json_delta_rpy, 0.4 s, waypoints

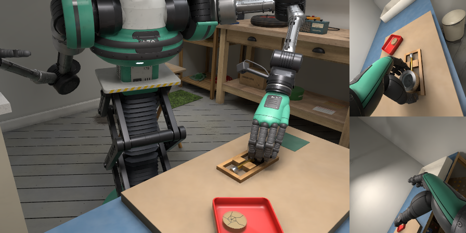R 318 -385 1099, 70 71 11, 71 -70 4, 96, tips 15 -12 123, 21 106 124, 4 106 125, -13 107 122, -28 104 102. L 521 153 877, -2 0 -100, -64 77 1, 65, tips 15 -7 124, 21 -87 126, 4 -86 125, -12 -88 122, -27 -90 109. Base. Camera 1026 -291 1248, -84 36 -41, 39 92 1

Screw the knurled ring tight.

{"right": {"position": {"x": 0.2, "y": -0.1, "z": -0.2}}, "left": {"position": {"x": -0.7, "y": -0.4, "z": -0.2}, "rotation": {"roll": 0.1, "pitch": 0.2, "yaw": 30.8}, "thumb": {"thumb_x": 0.1, "thumb_y": 0.1, "thumb_z": 0.0}, "index": {"index_x": 0.0, "index_y": -0.2, "index_z": 0.0}, "middle": {"middle_x": 0.0, "middle_y": -0.1, "middle_z": 0.0}, "ring": {"ring_x": 0.0, "ring_y": -0.2, "ring_z": 0.0}, "little": {"little_x": 0.1, "little_y": 0.0, "little_z": 0.2}}}
